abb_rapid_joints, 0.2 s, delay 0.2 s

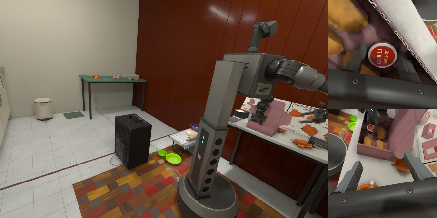R joints 71 34 -79 66 -69 41 -18, 555 -160 219, -24 80 -55, 69 54 48, 80. L joints 79 6 -125 95 -54 -14 58, 423 87 24, 0 0 -100, -87 50 0, 56. Torso joints 851. Base. Camera -814 -879 514, 29 90 -31, 96 -26 12
T_ROB_R: MoveAbsJ [71.1,34.0,-78.7,66.2,-69.3,40.6,-18.3], vmax, fine, tool0;
T_ROB_R: g_MoveTo 80.0;
T_ROB_L: MoveAbsJ [78.6,6.4,-125.5,95.1,-53.9,-14.2,58.0], vmax, fine, tool0;
T_ROB_L: g_MoveTo 56.1;
Set_torso [850.6];
Set_base [0.0,0.0,0.0];

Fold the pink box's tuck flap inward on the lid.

T_ROB_R: MoveAbsJ [71.1,34.1,-78.6,66.4,-69.3,40.5,-18.2], vmax, fine, tool0;
T_ROB_L: MoveAbsJ [82.0,7.3,-123.5,99.9,-56.8,-13.4,61.2], vmax, fine, tool0;
Set_base [0.1,0.0,0.0];
